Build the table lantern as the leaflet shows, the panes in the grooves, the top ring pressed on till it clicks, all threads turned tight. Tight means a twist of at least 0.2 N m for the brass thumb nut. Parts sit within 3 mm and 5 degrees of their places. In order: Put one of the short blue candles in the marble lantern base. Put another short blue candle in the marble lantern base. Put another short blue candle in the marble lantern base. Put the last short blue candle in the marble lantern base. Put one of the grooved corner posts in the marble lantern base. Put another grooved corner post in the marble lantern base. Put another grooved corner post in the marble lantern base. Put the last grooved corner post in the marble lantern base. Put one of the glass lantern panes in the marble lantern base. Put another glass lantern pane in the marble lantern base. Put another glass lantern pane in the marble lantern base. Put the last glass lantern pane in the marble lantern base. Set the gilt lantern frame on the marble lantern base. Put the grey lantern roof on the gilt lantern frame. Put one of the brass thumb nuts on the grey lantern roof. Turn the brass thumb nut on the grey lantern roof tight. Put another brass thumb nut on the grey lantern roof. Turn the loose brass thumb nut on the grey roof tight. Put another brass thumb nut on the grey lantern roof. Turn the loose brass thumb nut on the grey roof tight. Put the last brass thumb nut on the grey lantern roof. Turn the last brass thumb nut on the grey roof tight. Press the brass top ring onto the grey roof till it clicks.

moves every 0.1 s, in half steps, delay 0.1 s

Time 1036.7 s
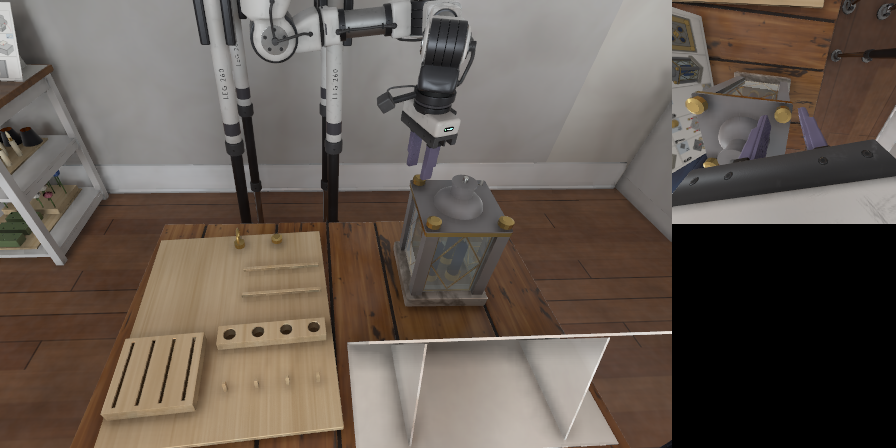C542 R539601402500600500463500593043e553553491

R408526507500502500500
R395554508
R395570508
R395578508
R395578508501502502500
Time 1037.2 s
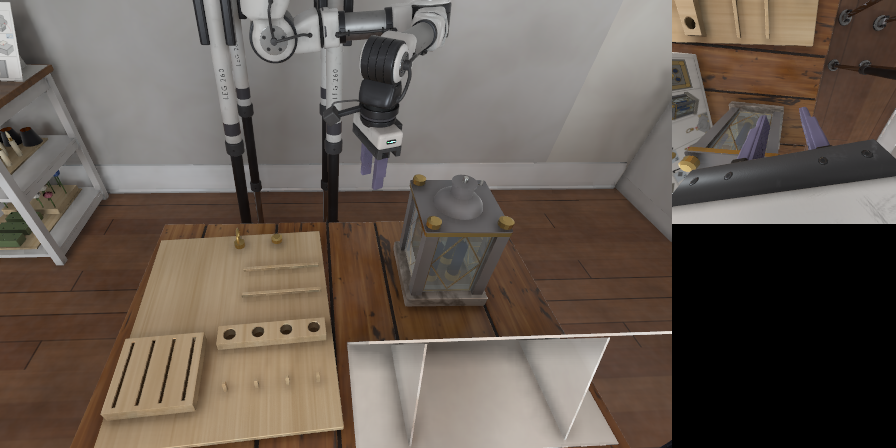C542 R515612404500600500464500593043e553555488

R395578508
R395578508
R395578508498502501500
R395578508e491552424
R395576508e483558414
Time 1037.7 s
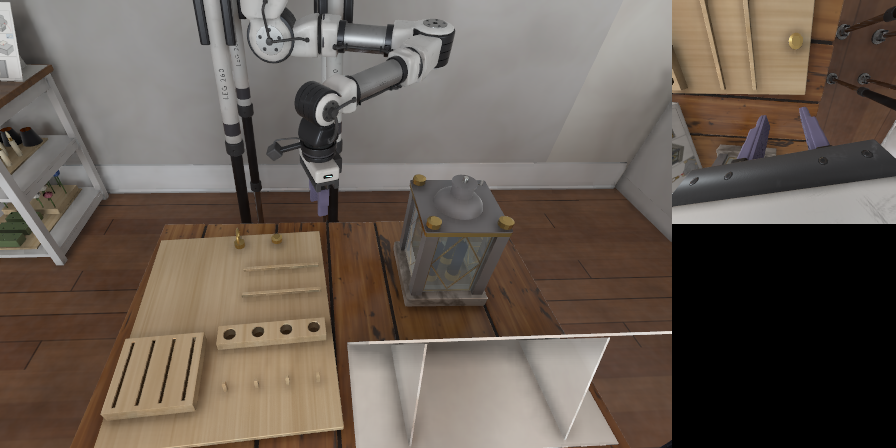C542 R488632407499600501465499594043e553563473

R399574508e474564412
R413564507
R433550506
R462528502
R484510500
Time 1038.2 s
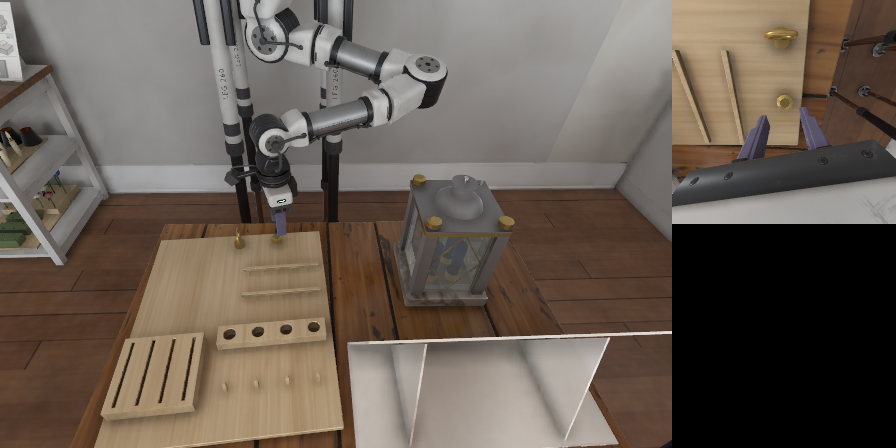C542 R467648410499600501465499594043e547577453

R497502499500502500500
hold
hold
hold
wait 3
R500520500499500503500
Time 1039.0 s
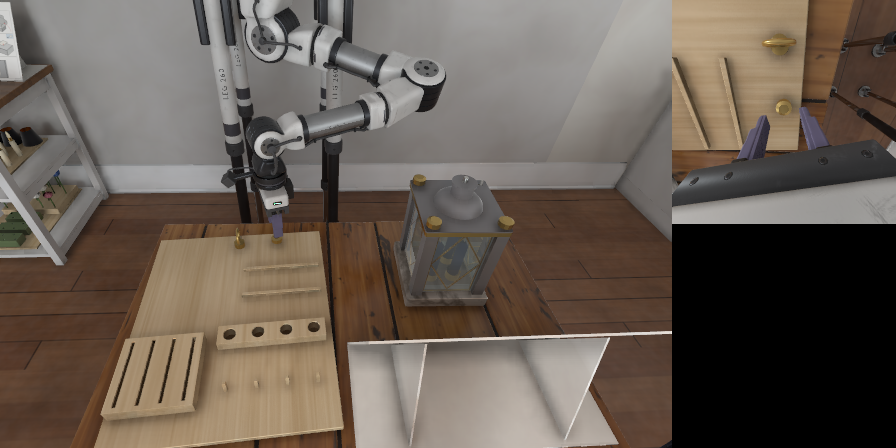C542 R466648410499600501466499594043e546578451

R500542500
R500552500
R500546500
R500528500
hold
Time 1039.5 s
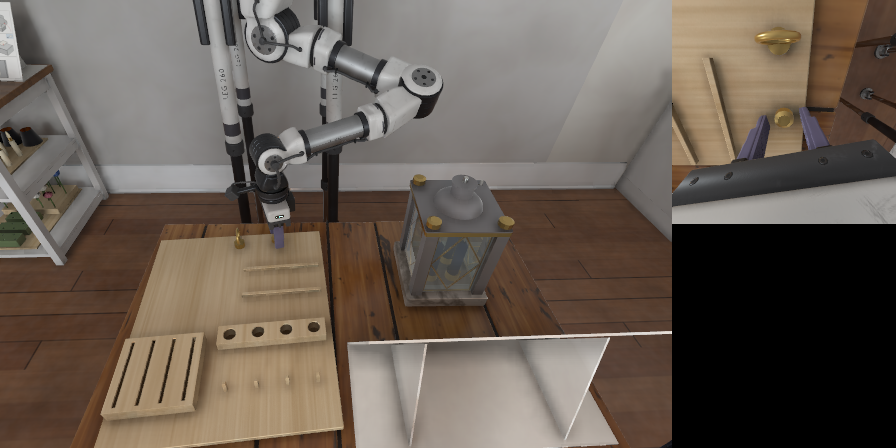C542 R466658410498600501466498594043e545582451

R500502500
R500500500500500500460
R500500500500500500460
R500500500500500500460
hold
R500500500500500500467
hold
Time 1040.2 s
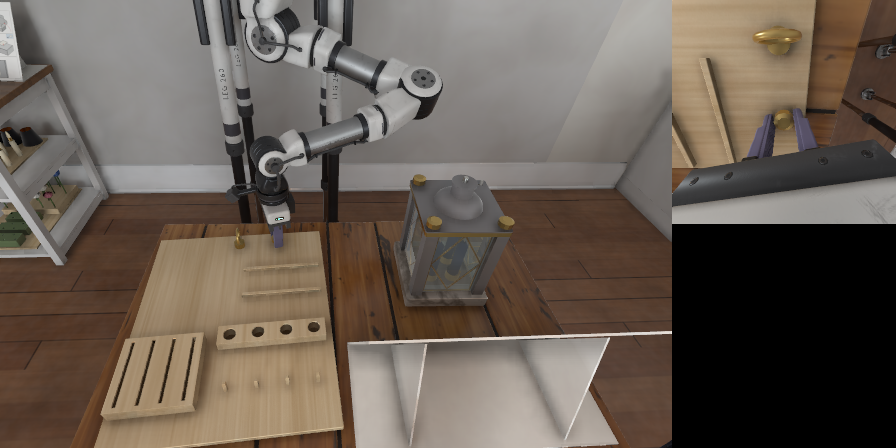C542 R466659410498600501466499594025e545583451

hold
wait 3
R503472501500496500500
R510446501500490500500e506480510
R528432499500474500500
R547436497500454500500
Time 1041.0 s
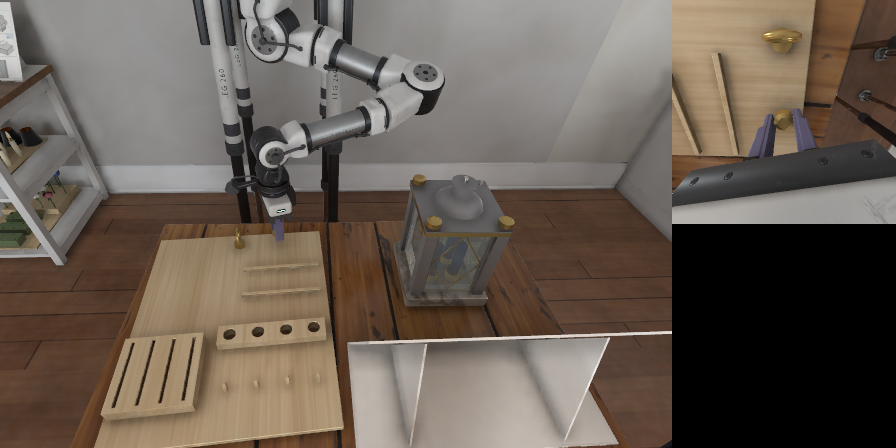C542 R467652410498600501462499592025e546581452

R568436496502434499500
R580434496502422499500
R584434495502416499500
R585434497499416498500e512480573
R585436497502416499500e509478565
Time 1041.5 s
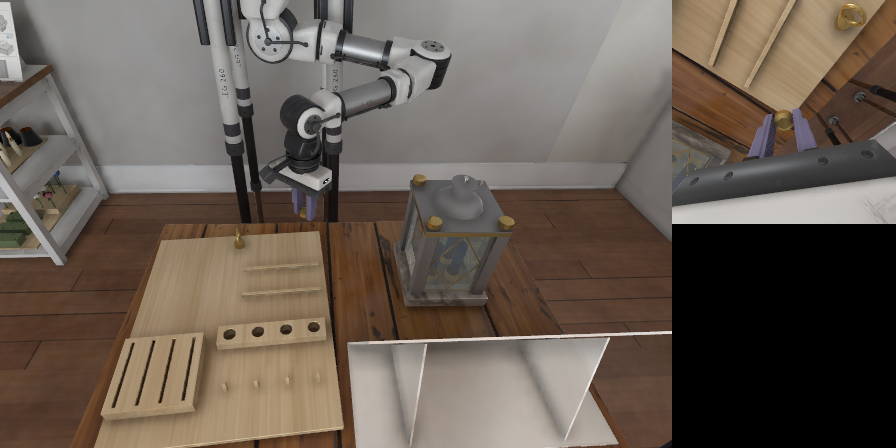C542 R485635408498600501415498552025e552573468

R585436497500416500500e505472558
R584436495500416500500e504466552
R585434497499416498500e500468547
R585434497502416499500
R585434497502416499500
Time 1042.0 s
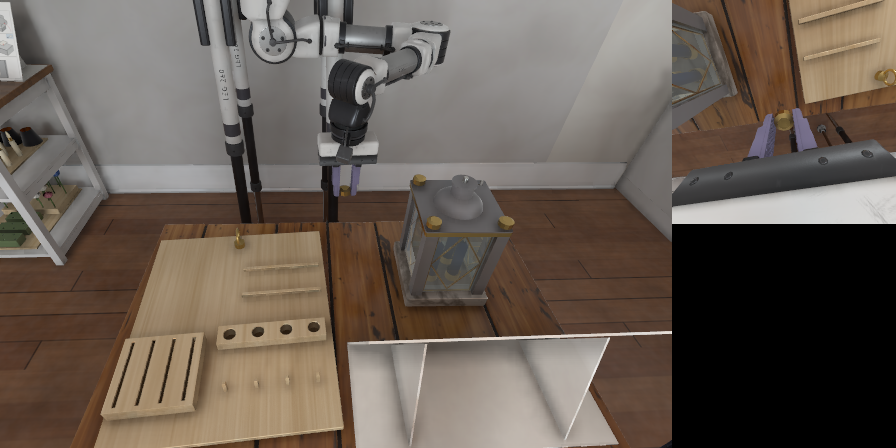C542 R507619407499600500402499481025e553567484

R584434495500416500500
R582436496500416500500
R584440495500416500500
R584448495502416499500
R584460495502416499500
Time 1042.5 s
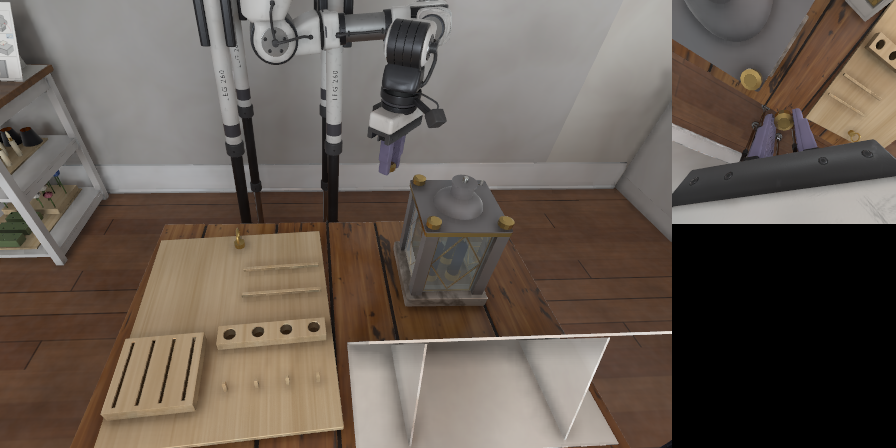C542 R528602405498600500441499419025e553557492

R582468496499416498500e496476509
R584476495499416498500e498484508
R584482495499416498500
R584484495502416499500
R582484496502416499500
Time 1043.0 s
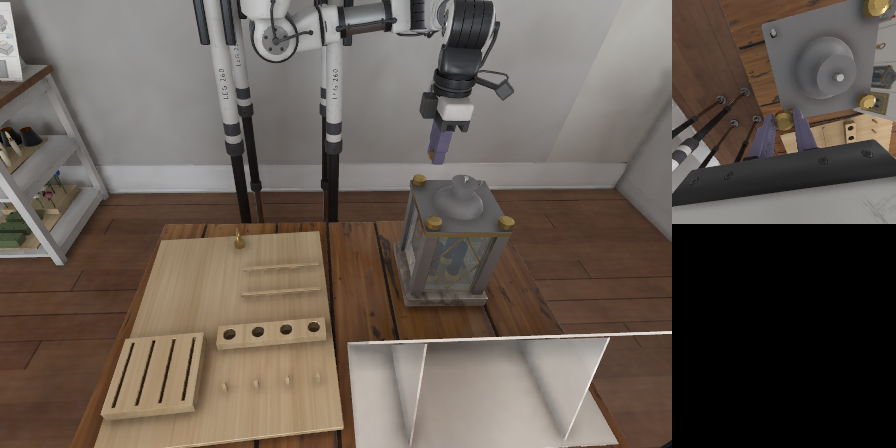C542 R550595404499600499512499401025e552551494

R582484496500416500500
R581484495499418498500
R572488496499426498500
R559496497500440500500
R538518498500460500500
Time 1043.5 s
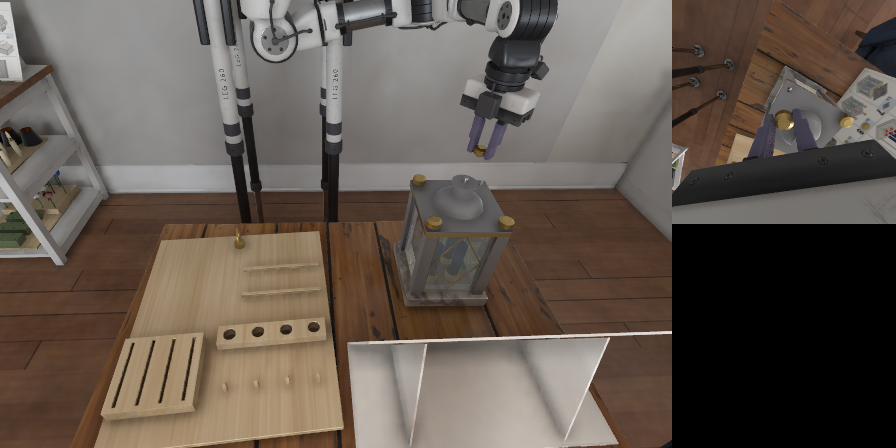C542 R570592402499600499573500432025e551546491

R521536499500478500500
R507532500
R503514501499498498500
hold
R500500500
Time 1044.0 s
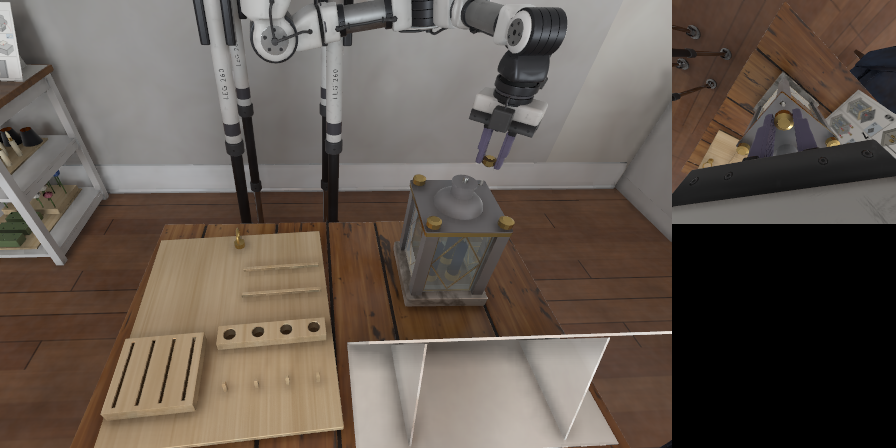C542 R574597402500600499582499443025e552548490

hold
hold
hold
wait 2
R498522501
R498544501
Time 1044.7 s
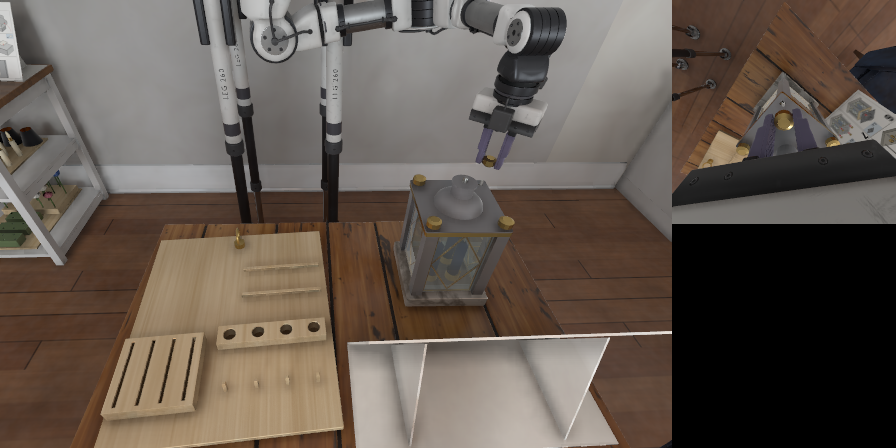C542 R574597402500600499582499443025e552548490

R499550503
R501538502
R500528500
R500524500
hold
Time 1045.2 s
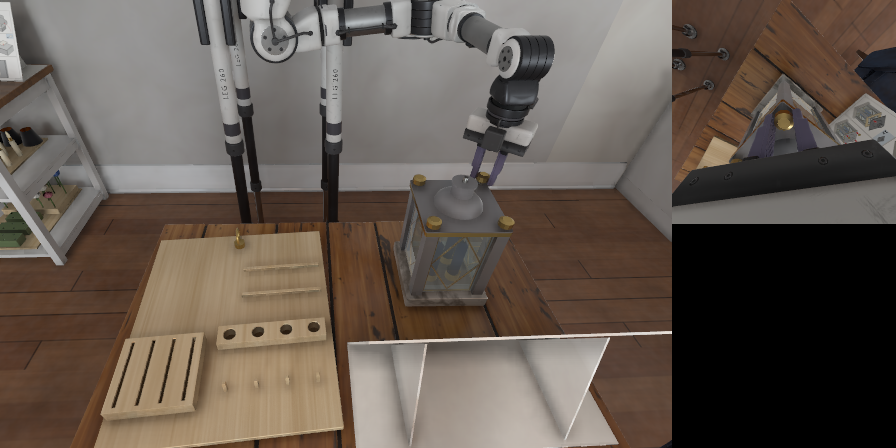C542 R574607402500600499582499443025e552552491

R498508501502500499500
hold
hold
R497508499500548500500e502514499
R498508501500598500500e503522501
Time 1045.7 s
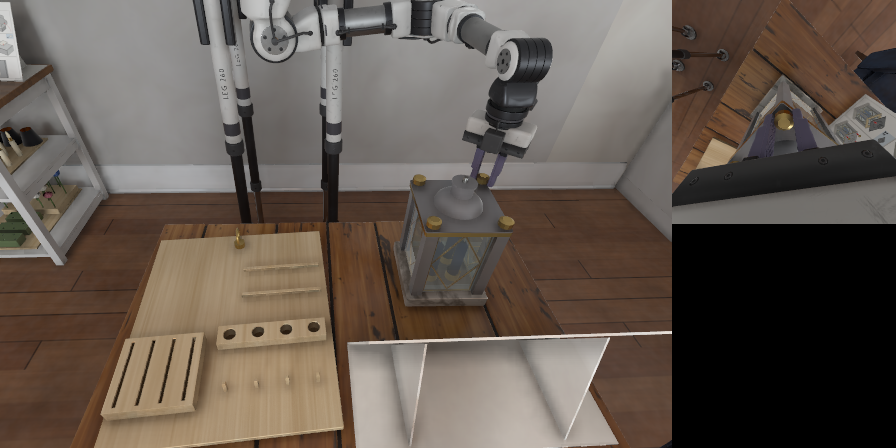C542 R574608402501600499581499441025e552552491

R498508501501624502500
R498508501503626501500
R498508501502628499500
R497508499500628500500
R497508499501628502500
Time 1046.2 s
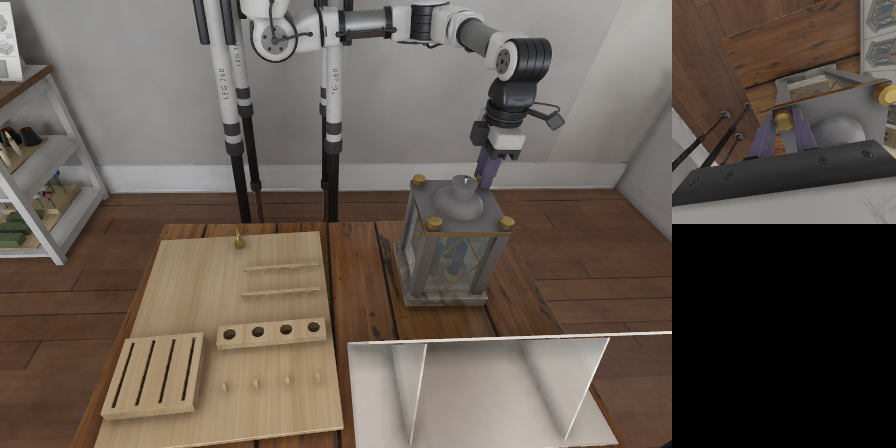C542 R574608402501600499488499401025e553555491

R497508499501628502500
R498508501503628501500
R497508499503628501500e501514497
R497508499501628502500e501516497
R499508498501628502500e502516499
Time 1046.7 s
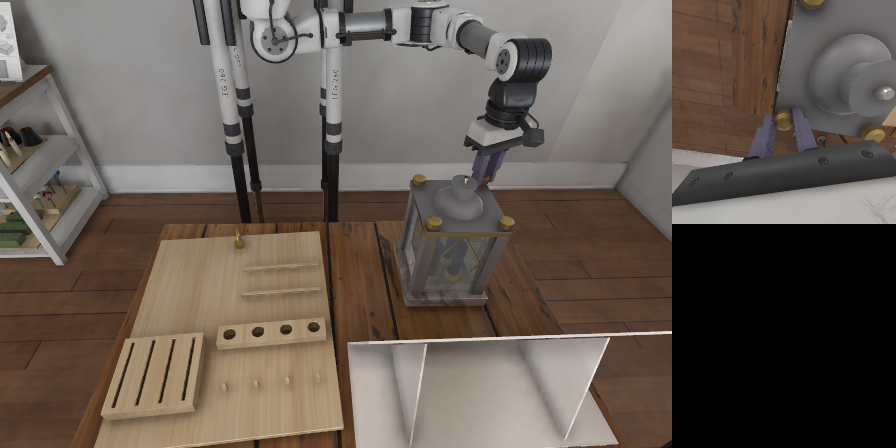C542 R574608402501600499406501466025e553557491

R499508498500628500500
R497508499500628500500
R497508499500628500500
R497508499503628501500
R497508499503626501500e499512498
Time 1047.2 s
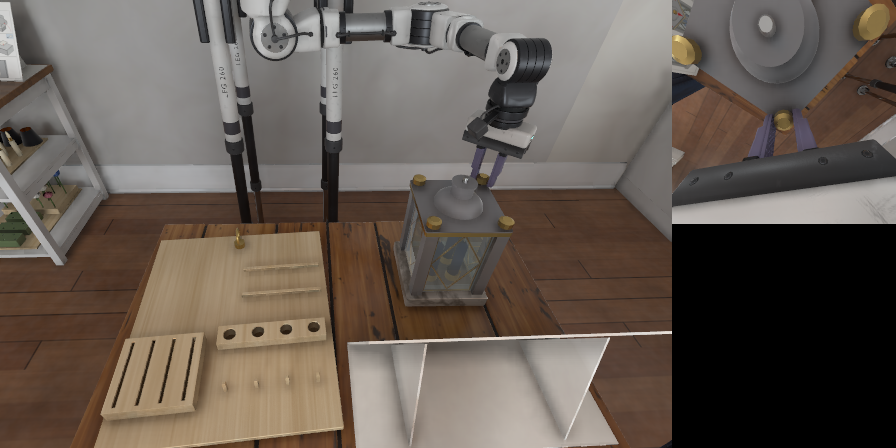C542 R574608402501600498427502569025e553558491

R497508499503626501500
R497508499501628502500
R497504499500628500500
R497504499500628500500
R497504499502628499500
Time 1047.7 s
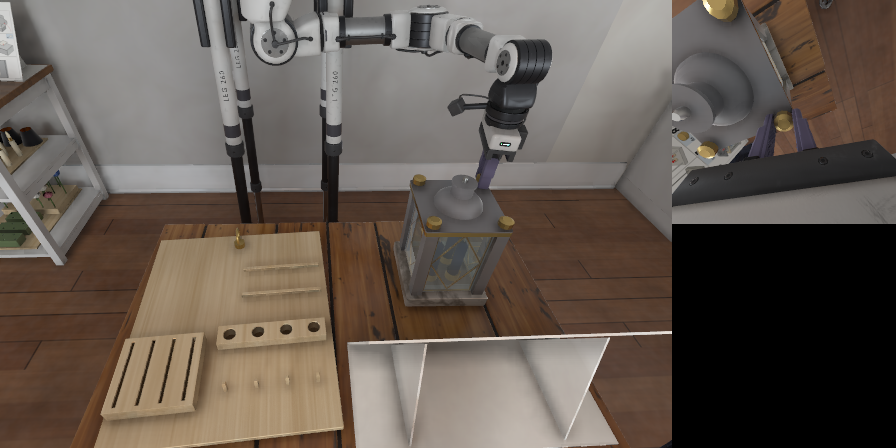C542 R574608402501600499528501596024e553560491

R497504499502628499500
R498504501503620501500
R498504501503578501500
R498504501500534500500
R497504499500508500500
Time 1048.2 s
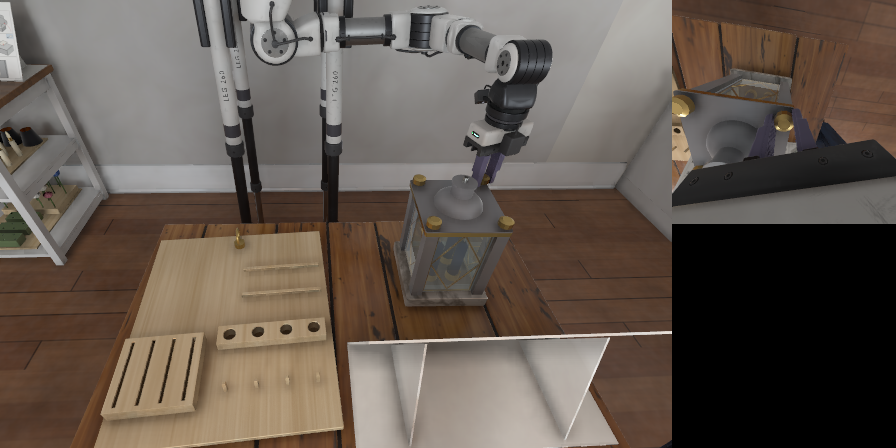C542 R574608402500600499592500539024e553560491

hold
hold
R498504501501500502510
R498504501501500502509
hold
hold
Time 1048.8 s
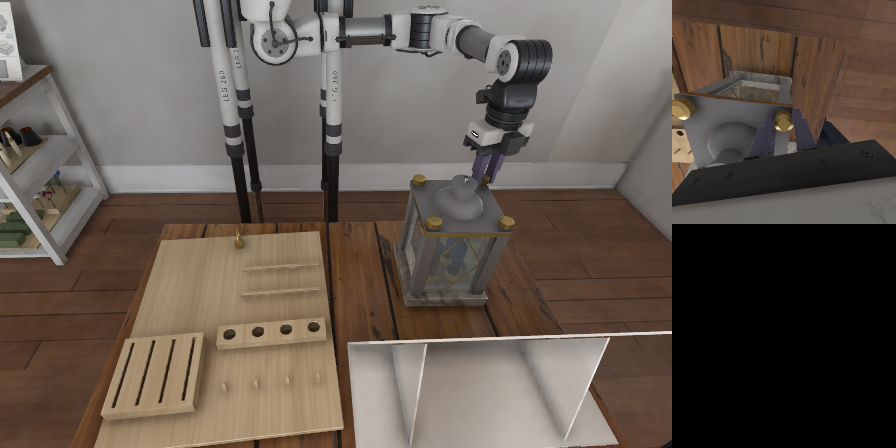C542 R574608402500600499593500538026e553560491

hold
hold
R500500500500474500500
R502498499500428500500
R502498499500390500500
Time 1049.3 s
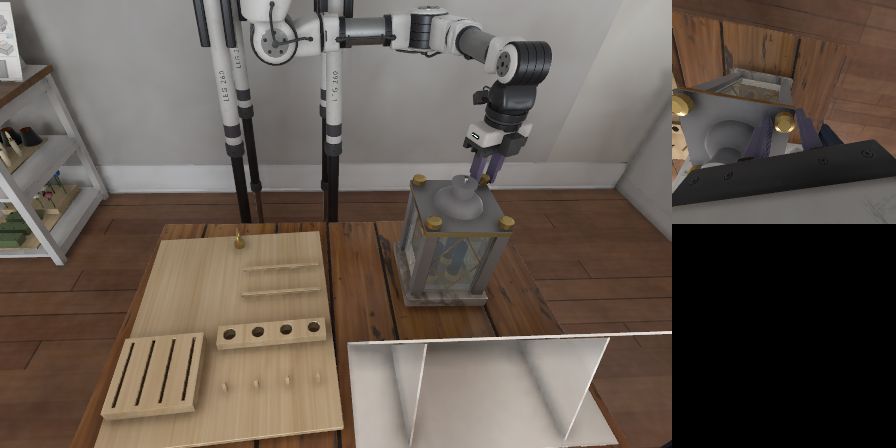C542 R574609402500600499587501548033e553560491

R502498499500376500500
R500498500500374500500
R500498500500374500500
R500500500500374500500
R500502500500374500500
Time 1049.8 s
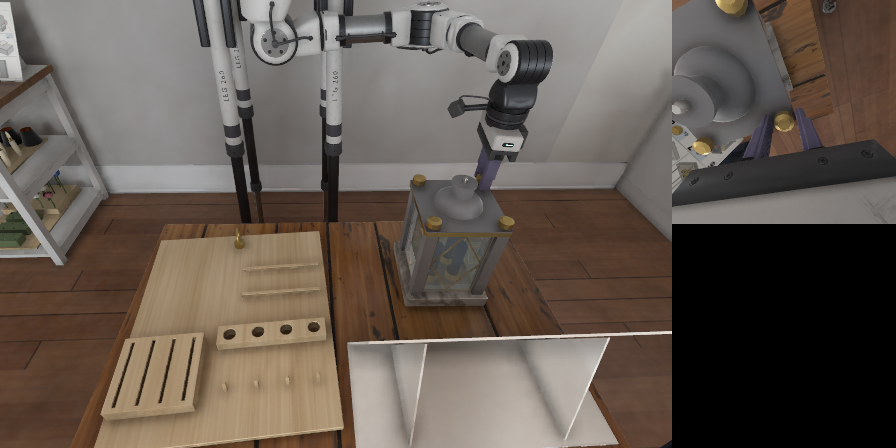C542 R574608402500600499499501600033e553558491

R500500500500374500500
R500500500500374500500
R500500500497374499500
R500500500497374499500e499496503
R500500500500374500500
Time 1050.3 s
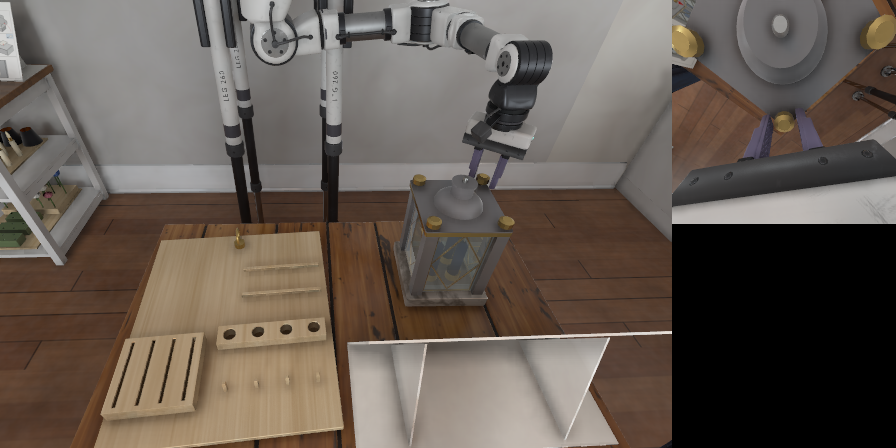C542 R574608402500600499410501544033e553556491

R500500500500374500500
R500500500500374500500
R500500500498374501500
R499500498498374501500
R500500500500374500500e500496500
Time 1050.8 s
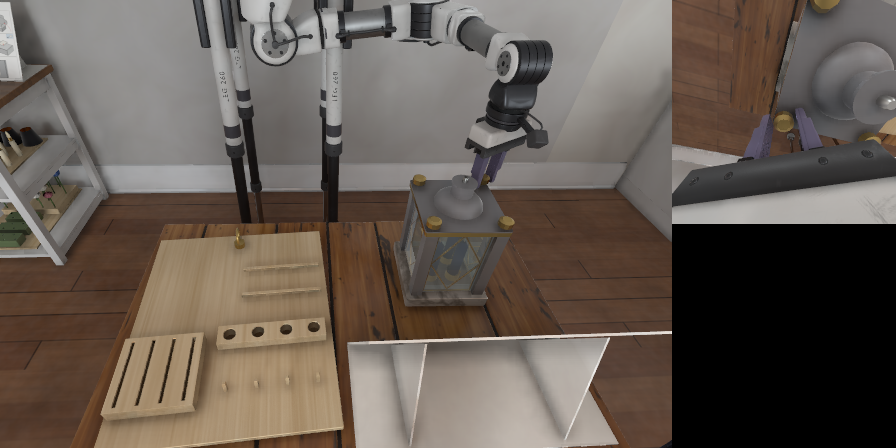C542 R574608402500600499420499439033e552554491

R500500500500374500500
R500500500500374500500
R500500500500374500500
R500500500500374500500
R500500500500374500500
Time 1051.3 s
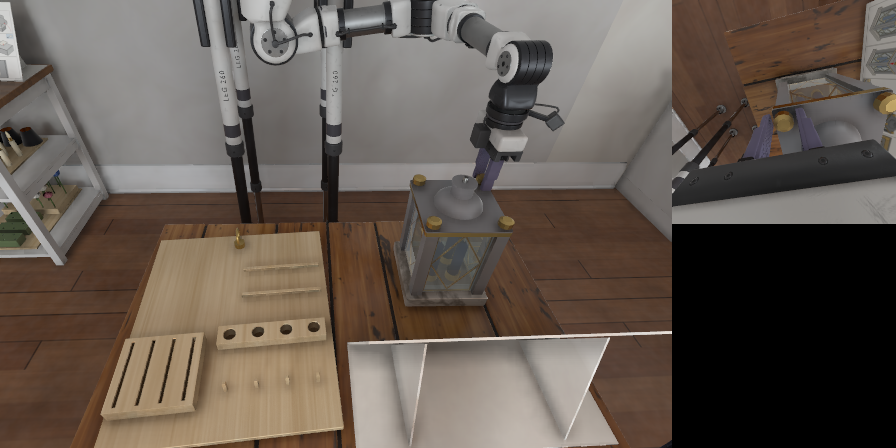C542 R574608402500600499518499402033e552551491

R500500500500374500500
R500500500500374500500
R499500498500374500500
R500500500500400500467
R500500500500448500500
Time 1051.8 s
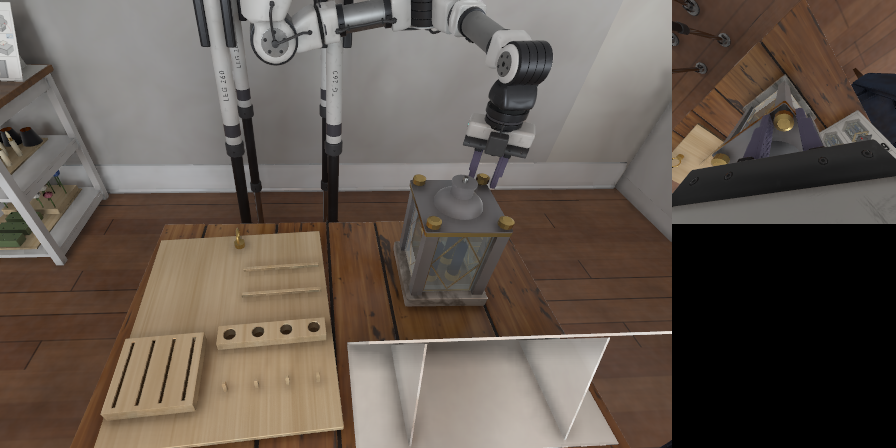C542 R574608402500600499596500471033e551547490

R500500500500484500500
R500500500
hold
hold
hold
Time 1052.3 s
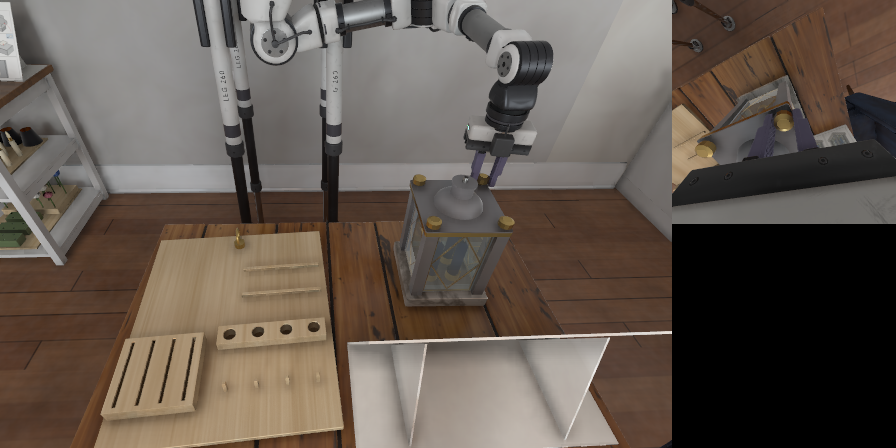C542 R574608402500600499599500485025e551546490

hold
R500500500500526500500
R500500500500574500500
R500500500500610500500
R500500500500624500500e503522505
R500500500500626500500
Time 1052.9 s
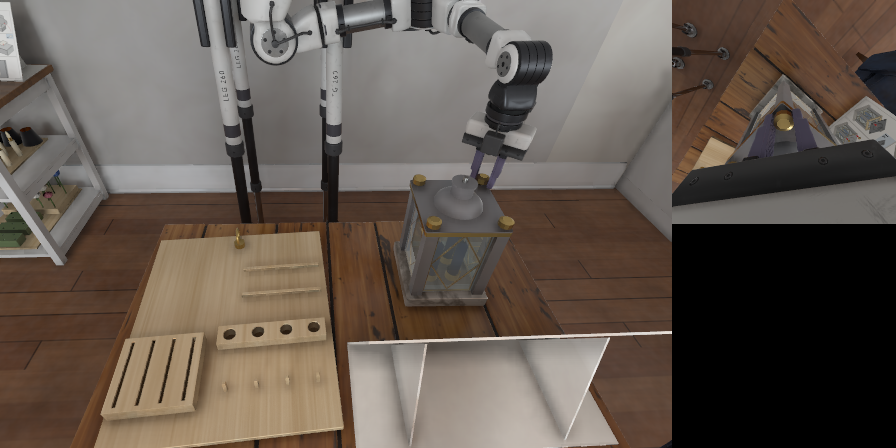C542 R574608402500600499577499436025e552547490

R500500500500626500500
R500500500500626500500
R502500499500626500500
R502500499500626500500
R502500499500626500500
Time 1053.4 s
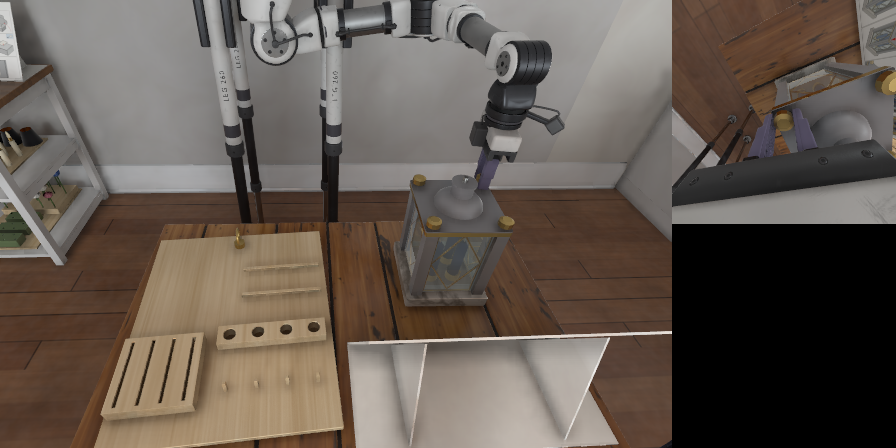C542 R574609402500600499477499403025e552551491

R502500499500626500500e502514499
R502500499500626500500
R501500497500626500500
R501500497499628498500
R501500497499628498500
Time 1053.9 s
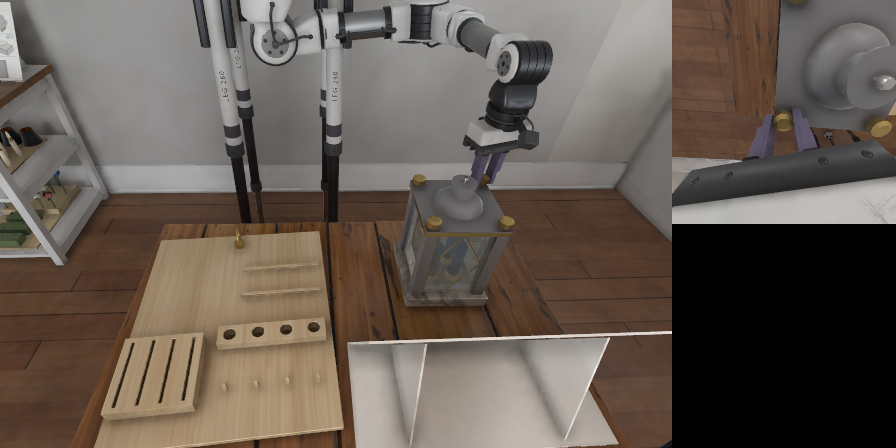C542 R574609403500600499403500476025e553555491

R501500497500626500500
R499500498502626499500e502516496
R499500498500626500500
R499500498500626500500
R499500498500626500500
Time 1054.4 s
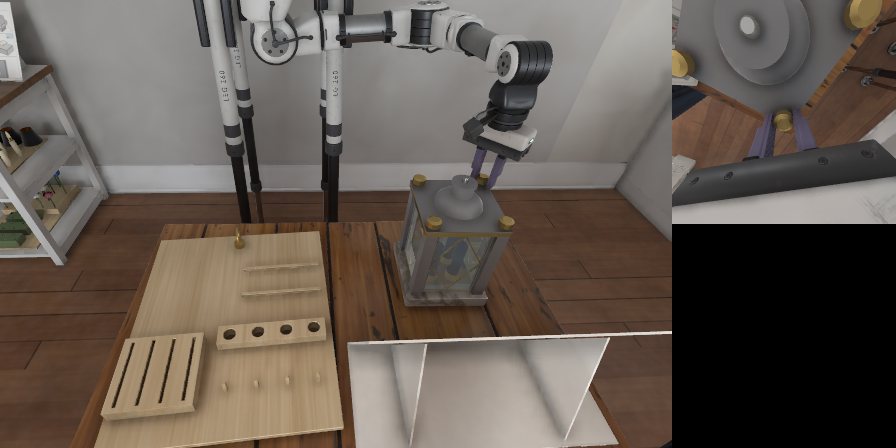C542 R574609402500600499435501576025e553558491

R499500498500626500500
R497500499500626500500
R497500499500628500500
R497500499502628499500
R498500501502626499500
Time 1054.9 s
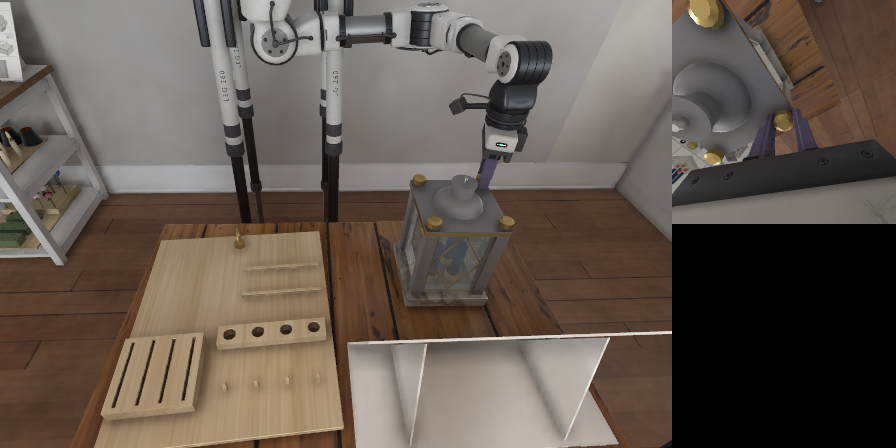C542 R574609402500600499539501592025e553559491

R498500501500626500500e501508497
R498500501501600502500
R498500501503554501500
hold
hold
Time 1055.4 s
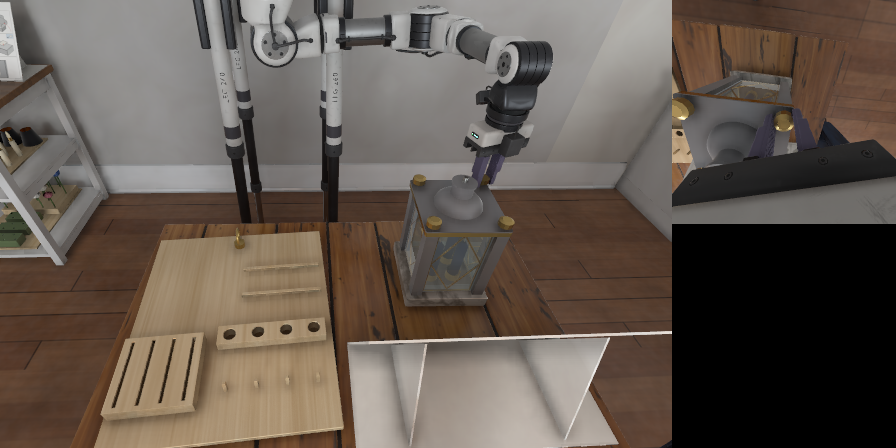C542 R574609402500600499593500537025e553560490

hold
R500500500500498500510
R500500500500498500508
hold
hold
R500500500500474500500
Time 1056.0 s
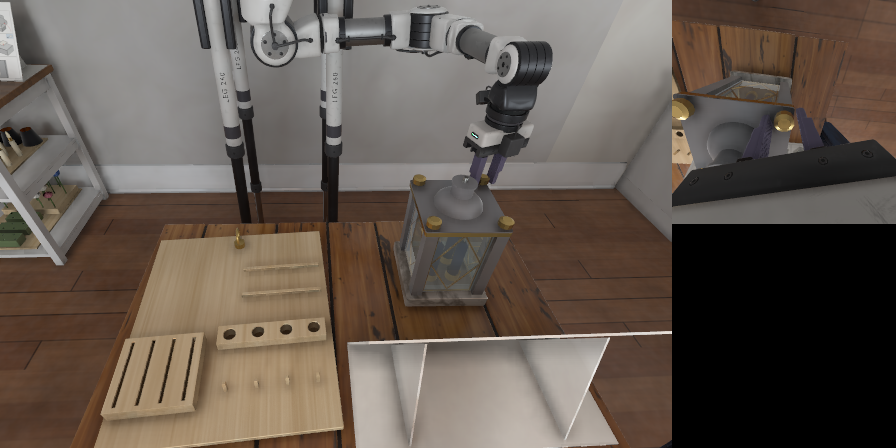C542 R574609402500600499593500538035e553560490

R500500500500428500500
R500500500500390500500
R500500500499376498500
R500500500499374498500
R501500502498374501500
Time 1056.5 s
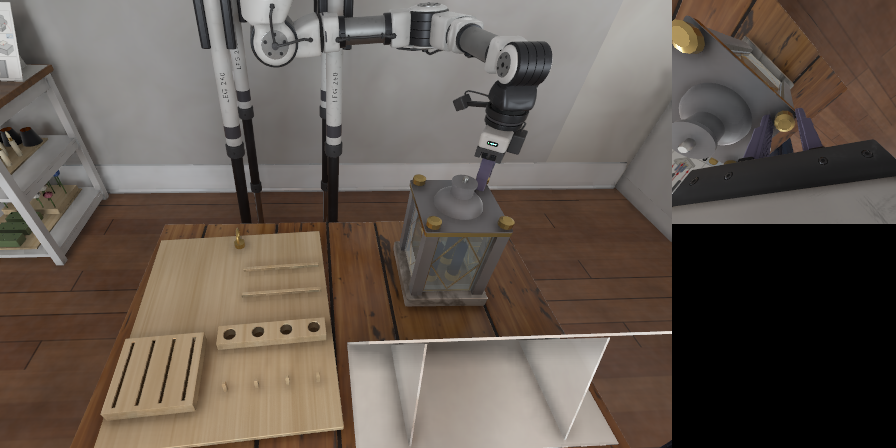C542 R574609402501600499542500591033e553559490

R500500500498374501500
R500500500498374501500
R499498498500374500500
R500500500500374500500
R500500500500374500500
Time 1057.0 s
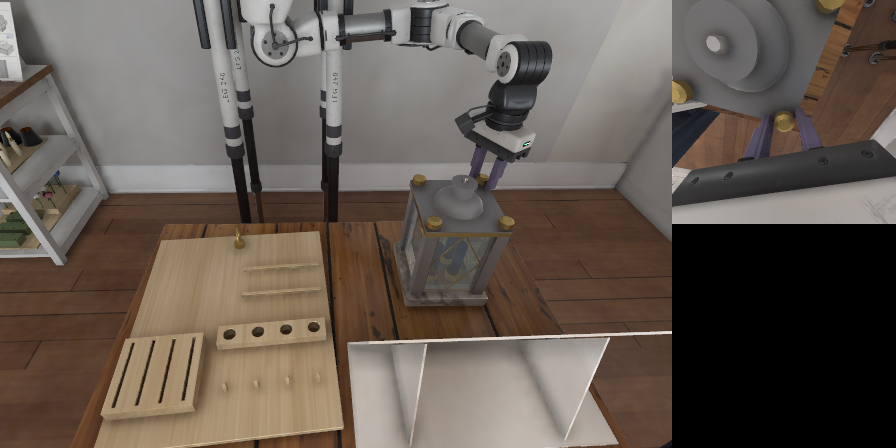C542 R574609402500600499437501578033e553556491

R498500501498374501500
R500498500498374501500
R500500500500374500500
R500500500500374500500
R500500500500374500500
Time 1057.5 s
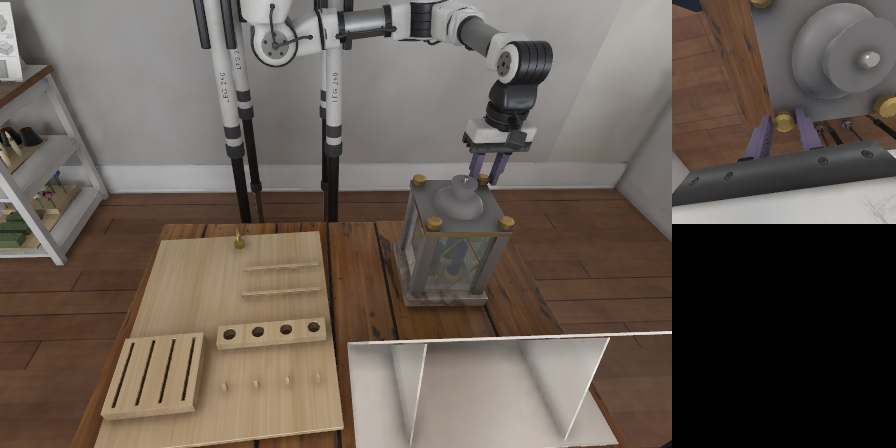C542 R574609402500600499402500479033e552553491

R500500500500374500500e498492501
R500500500500374500500
R500500500500374500500
R500500500499374498500
R500500500499374498500
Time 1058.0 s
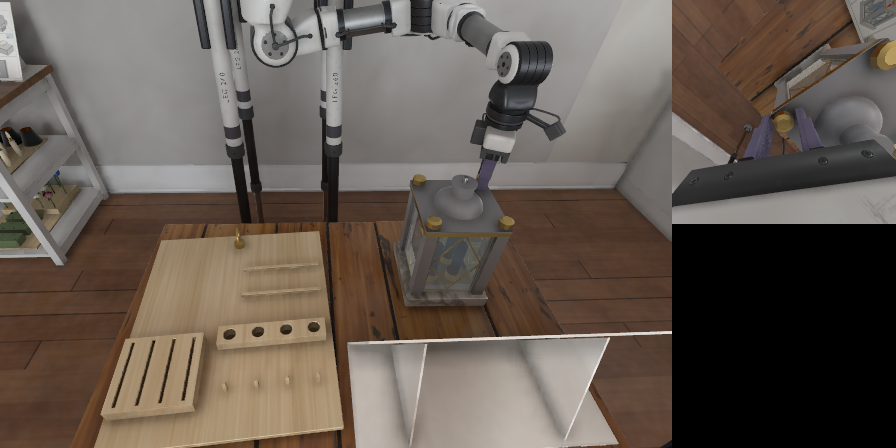C542 R574609402500600499475499403033e552550491

R500500500500374500500
R500500500498374501500
R499500498498374501500
R500500500500374500500
R500498500500374500500
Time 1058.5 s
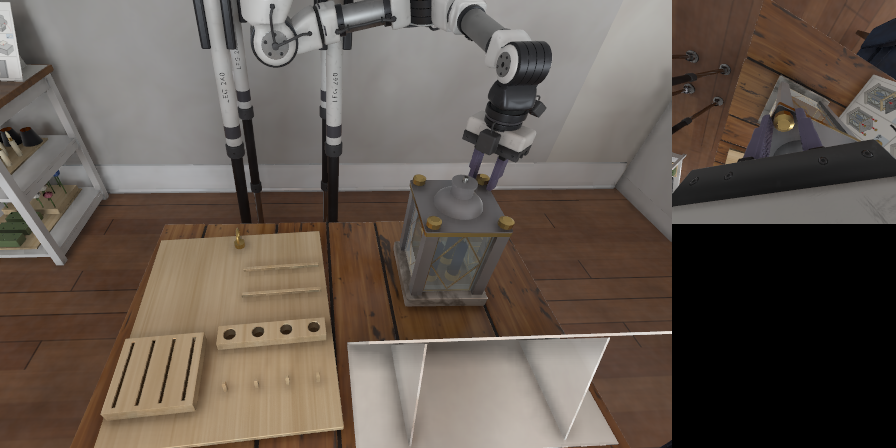C542 R574609402500600499575499434033e551545491

R500500500500400500467
R500500500500448500500
hold
R500500500500498500500
hold
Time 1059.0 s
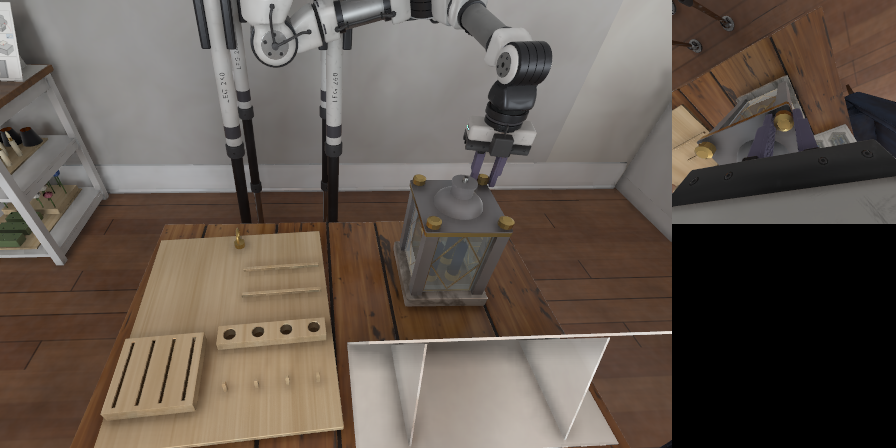C542 R574609402500600499599499484026e550541490

hold
R500500500500528500500e504514502
R500500500500574500500
R500500500500610500500
R500500500500624500500
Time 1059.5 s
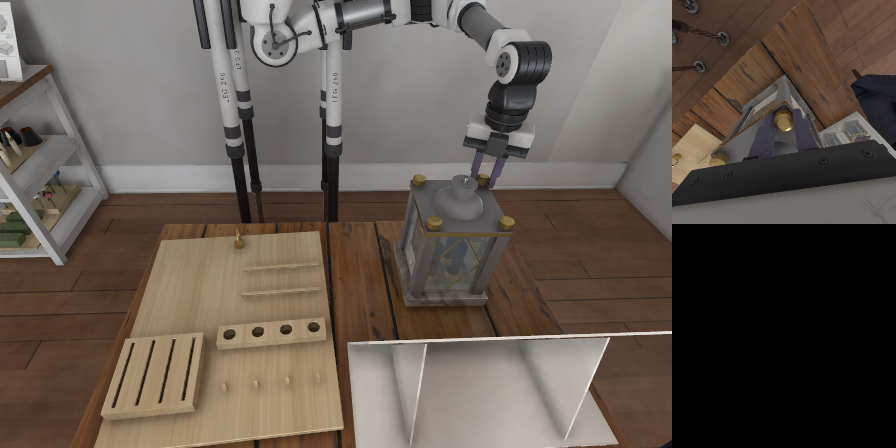C542 R574609402500600499589499454025e550544490

R500500500500626500500
R500500500500626500500
R500500500502626499500
R500500500502626499500
R502500499502626499500e504524500
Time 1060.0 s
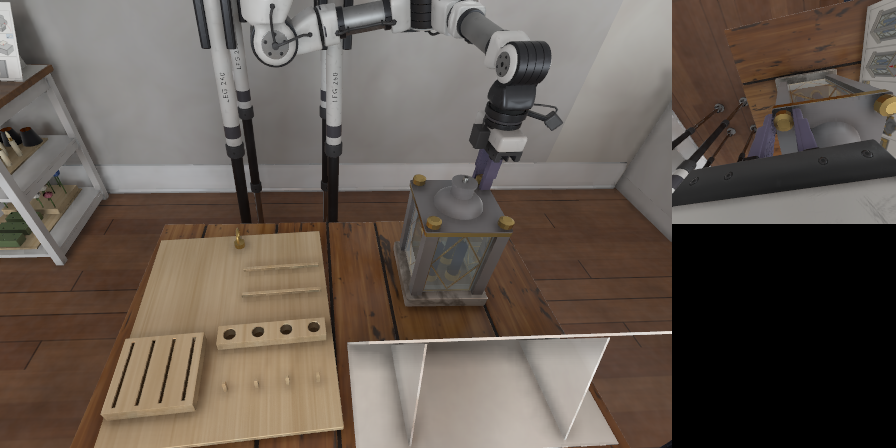C542 R574609402500600499499499400025e551548491

R502500499500626500500
R502500499500626500500
R502500499500626500500
R501500497502626499500
R501500497502626499500
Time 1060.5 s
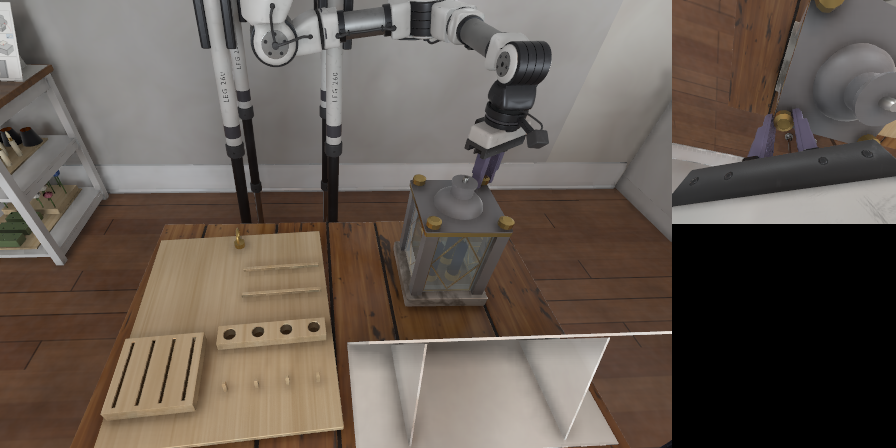C542 R574609403500600499410499456025e552553491

R501500497500626500500
R501500497500626500500
R499500498500626500500
R499500498500626500500
R499500498500628500500e502516499
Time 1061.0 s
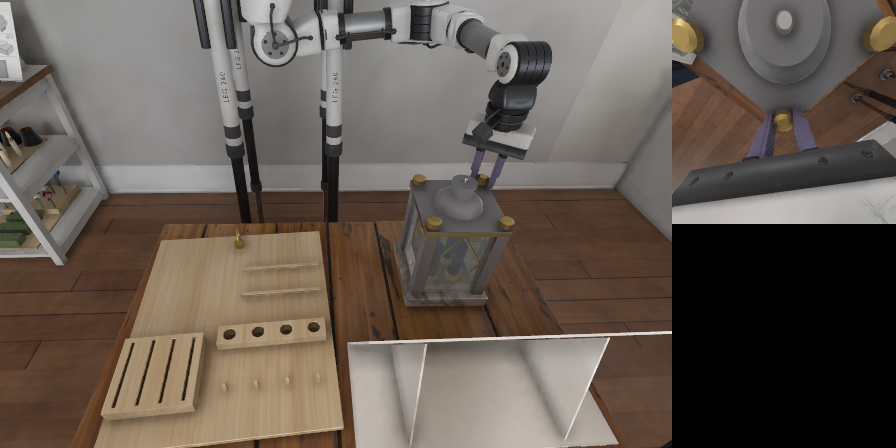C542 R574609403500600499420501560025e553555491

R499500498500628500500
R499500498500626500500
R497500499500626500500
R497500499502626499500
R497500499502626499500
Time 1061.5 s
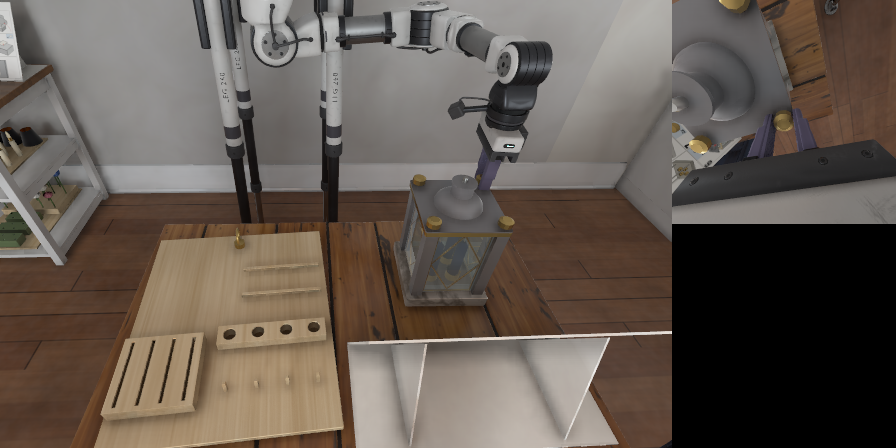C542 R574609402500600499518501598025e553558491

R498500501502626499500
R498500501502626499500
R498500501502600499500
R498500501502554499500
hold
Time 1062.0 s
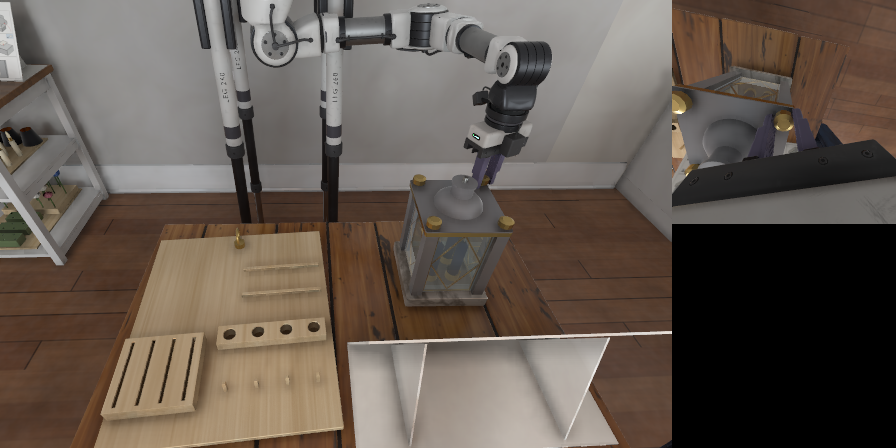C542 R574609402500600498592500540025e553559491

hold
hold
R498500501500500500510
R498500501500500500508
hold
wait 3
